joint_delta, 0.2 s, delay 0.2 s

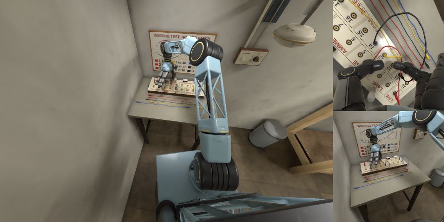R joints 9 58 30 62 -23 86 -107, 829 74 114, -33 -5 -94, -56 81 15, 21, tips 0 -23 158, 30 125 157, 0 21 160, -30 125 157. Torso joints 445. Base. Camera 13 194 787, 58 -7 -81, -12 -99 0

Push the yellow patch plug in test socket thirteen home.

R494512491502491506500495t500503498i500498503m500496498r500498502 B500500500
